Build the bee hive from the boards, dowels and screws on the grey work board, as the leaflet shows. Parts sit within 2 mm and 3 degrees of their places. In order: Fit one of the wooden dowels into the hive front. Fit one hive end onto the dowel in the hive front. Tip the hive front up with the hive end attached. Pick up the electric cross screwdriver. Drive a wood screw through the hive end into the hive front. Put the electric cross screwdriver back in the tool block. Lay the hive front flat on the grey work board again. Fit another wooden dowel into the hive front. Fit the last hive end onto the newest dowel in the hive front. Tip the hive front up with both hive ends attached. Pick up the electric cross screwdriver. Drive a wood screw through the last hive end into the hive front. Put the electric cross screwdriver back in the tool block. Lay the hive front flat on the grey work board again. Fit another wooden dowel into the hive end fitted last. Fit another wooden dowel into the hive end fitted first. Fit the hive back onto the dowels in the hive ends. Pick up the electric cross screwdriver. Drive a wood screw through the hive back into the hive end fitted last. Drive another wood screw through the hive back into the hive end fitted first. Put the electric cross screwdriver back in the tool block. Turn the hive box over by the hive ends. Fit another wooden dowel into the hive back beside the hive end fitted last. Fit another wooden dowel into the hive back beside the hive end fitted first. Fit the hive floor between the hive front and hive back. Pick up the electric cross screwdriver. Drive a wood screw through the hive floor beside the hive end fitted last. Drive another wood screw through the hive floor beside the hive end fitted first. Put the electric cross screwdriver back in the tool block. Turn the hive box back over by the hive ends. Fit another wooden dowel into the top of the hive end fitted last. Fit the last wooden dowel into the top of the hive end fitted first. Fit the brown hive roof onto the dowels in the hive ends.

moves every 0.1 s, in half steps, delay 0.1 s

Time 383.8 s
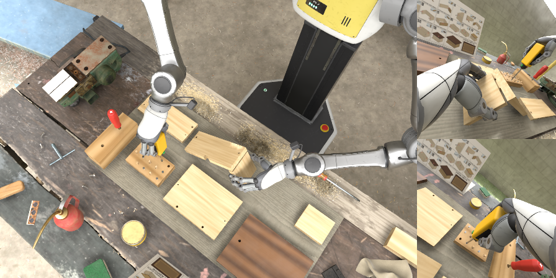C566 R462770362501600498447499415035t514525634i525576635m507576635r489546560e466670459 L530797354426545550557503582084t510500634i525401636m506400635r489400631e667761360

R500492502t502543482 Lt497453494r500509501
R500486502t502543482 Lt497453494
R502476502t501543482 L502496502t497453494
R503466504t501543482 Lt497453494r500508500
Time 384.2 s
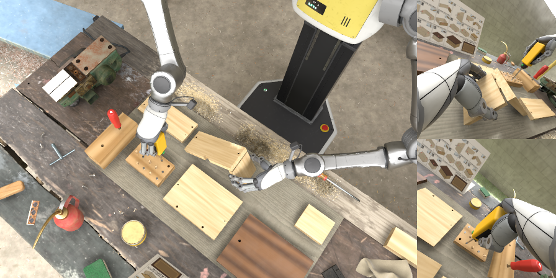C566 R462768362501600498446499416035t514525634i525576635m507576635r489546560e466668459 L530797353426545550557502582083t510500634i526401636m507400635r489400632e667761360

R503452504t501543482 Lt497453494r500507500
R504440503t501543482e504470512 Lt497453494
R525436509493500495500t501543482e495480527 Lt497453494r500508500
R553444521487502490500t501543482e488490544 Lt497453494
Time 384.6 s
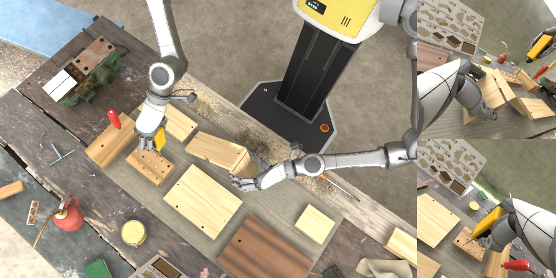C566 R463759363501600497446498416035t514525634i525576635m507576635r489546560e466663462 L530797353426545550557503582083t510500634i526401636m507400635r489400632e667761360

R575454531482502484500t501543482e483504553 Lt497453494
R588464537479500479500t501543482e481514555 Lt497453494
R592468536479500477500t501543482 Lt497453494
R592468536480500474500t501543482 Lt497453494m501514498
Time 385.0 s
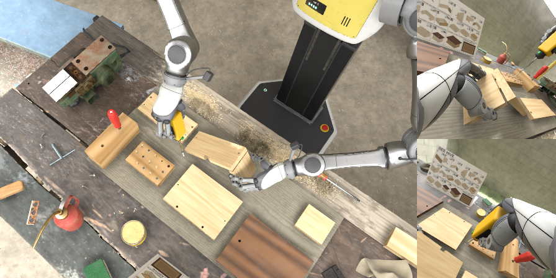C566 R482749369516597481445492417035t514525634i525576635m507576635r489546560e462664477 L530797353426545550557503582084t510500634i526401636m507400635r489400631e667761360

R591470534482498470500t501543482 Lt497453494
R591472534484498468500t501543482 Lt497453494
R584482527486498472500t501543482 Lt497453494m500514499
R573498517489498477500t501543482e491538509 Lt497453494
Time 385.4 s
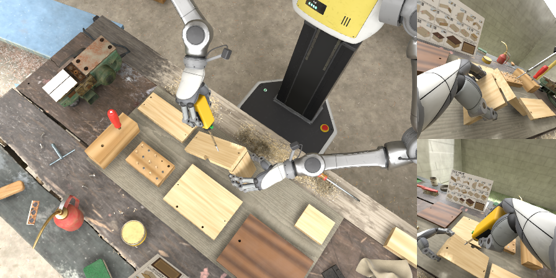C566 R500743375533590470444493418035t514525634i525576635m507576635r489546560e459670485 L530797353426545550557503582083t510500634i526401636m507400635r489400631e667761360

R549508508494498485500t501543482e496530497 Lt497453494
R524512501t501543482e497520492 Lt497453494
R510506499t501543482e499510492 Lt497453494
Rt501543482e501504492 Lt497453494
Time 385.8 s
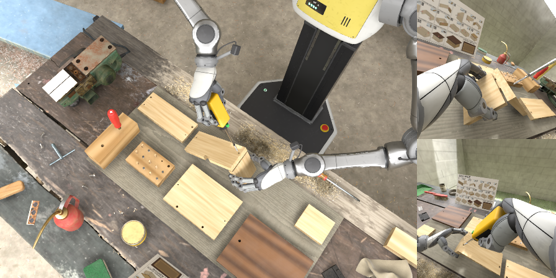C566 R508745375541585467444495417035t514525634i525576635m507576635r489546560e458677485 L530797353426545550557502582083t510500634i526401636m507400635r489400631e667761360

Rt500543482 Lt497453494
Rt500543482 Lt497453494
Rt500543482 Lt497453494
Rt500543482 Lt497453494
